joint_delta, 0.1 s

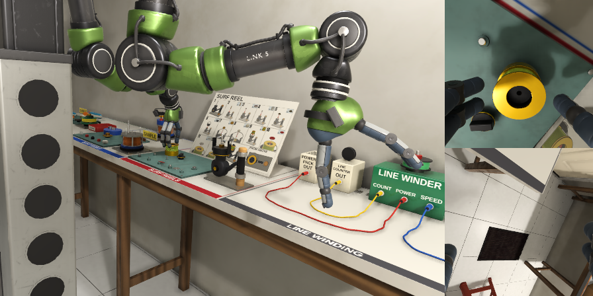R joints 61 -12 118 -8 -111 -2, 235 -554 185, 19 -55 -82, 46 -68 56, 126, tips 0 -75 146, 12 74 147, -12 74 147. L joints 13 5 79 -11 -45 -163, 538 342 53, 0 0 -100, 91 42 0, 70, tips 0 44 144, 12 -43 145, -12 -43 145. Torso joints 789. Base. Camera -327 -747 338, 72 67 -21, 69 -72 7

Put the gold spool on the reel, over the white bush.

Ri500500500m500500500 L501505471496525506499t500500500i500501500m500500500 B500500500
